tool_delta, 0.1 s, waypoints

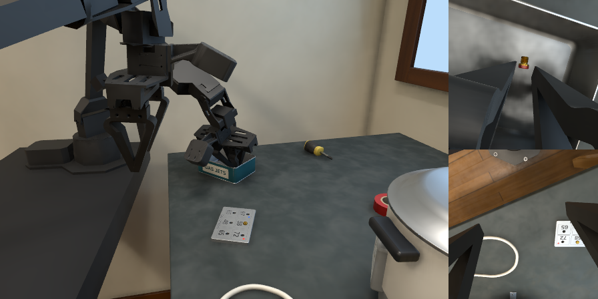R -110 149 373, -8 100 0, -3 0 100, 66. L 17 317 685, 22 93 29, 80 -1 -59, 14. Camera 334, -1 37 93, 100 3 0

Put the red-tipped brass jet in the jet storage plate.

R500500500500500500500 L500501501500500501501
